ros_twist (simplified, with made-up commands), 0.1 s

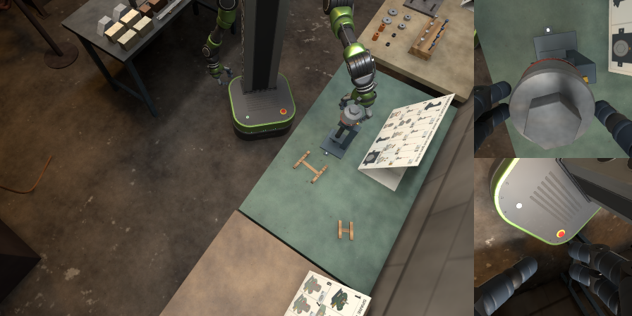R 100 -253 645, -4 54 -84, -72 57 40, 29, tips 0 -24 145, 12 23 147, -12 23 146. L 671 210 1020, 0 0 -100, 85 53 1, 78, tips 0 47 145, 12 -48 147, -12 -47 147. Base. Camera 1236 -357 2042, -40 5 -92, 16 99 -2

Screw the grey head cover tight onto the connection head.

right_twist: {linear: {x: 0.000, y: 0.000, z: 0.000}, angular: {x: 0.00, y: 0.00, z: 0.00}}
right_gripper: {position: 0.029}
right_thumb: {thumb_x: 0.000, thumb_y: 0.000, thumb_z: 0.000}
right_index: {index_x: 0.000, index_y: 0.000, index_z: 0.000}
right_middle: {middle_x: 0.000, middle_y: 0.000, middle_z: 0.000}
left_twist: {linear: {x: -0.014, y: 0.015, z: 0.011}, angular: {x: 0.05, y: -0.07, z: 2.11}}
left_gripper: {position: 0.082}
left_thumb: {thumb_x: 0.000, thumb_y: 0.000, thumb_z: 0.000}
left_index: {index_x: 0.000, index_y: 0.000, index_z: 0.000}
left_middle: {middle_x: 0.000, middle_y: 0.000, middle_z: 0.000}
cmd_vel: {linear: {x: 0.000, y: 0.000}, angular: {z: 0.00}}
